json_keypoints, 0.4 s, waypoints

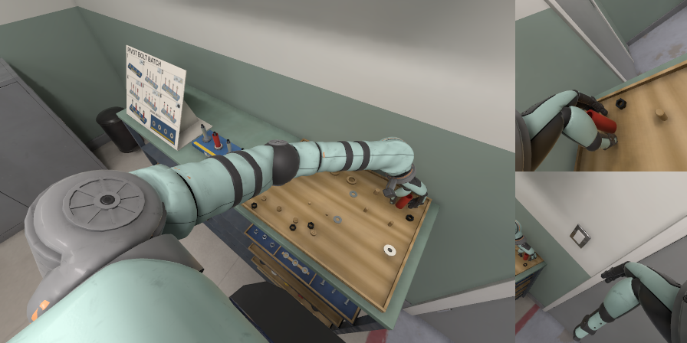R 405 -352 507, 0 0 -100, 100 0 0, 81, tips 13 -10 103, 18 89 104, 3 90 105. L 592 -45 26, 0 0 -100, -50 87 0, 33, tips 12 -17 104, 20 -62 106, 5 -62 106. Base. Head 40 47. Camera 99 50 582, 45 44 -77, 64 -76 -6
{"right": {"points": [405.8, -352.7, 626.9, 355.2, -352.4, 507.0, 455.8, -352.5, 506.7], "thumb": [12.6, -10.4, 103.3], "index": [17.8, 89.0, 104.3], "middle": [3.4, 89.6, 105.3]}, "left": {"points": [592.4, -45.0, 146.4, 578.8, -22.0, 26.4, 605.3, -68.1, 26.3], "thumb": [12.2, -16.6, 104.5], "index": [20.4, -62.5, 105.9], "middle": [5.4, -62.4, 105.5]}, "base": [0.0, 0.0, 0.000], "head": [0.702, 0.819]}

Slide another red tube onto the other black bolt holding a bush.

{"right": {"points": [405.8, -352.7, 626.9, 355.2, -352.3, 507.0, 455.8, -352.4, 506.7]}, "left": {"points": [592.4, -45.1, 146.5, 582.5, -28.4, 26.5, 601.6, -61.6, 26.4], "thumb": [12.3, -23.9, 104.5], "index": [20.0, -51.5, 105.9], "middle": [5.4, -53.9, 105.6]}, "base": [0.1, -0.2, 0.000]}
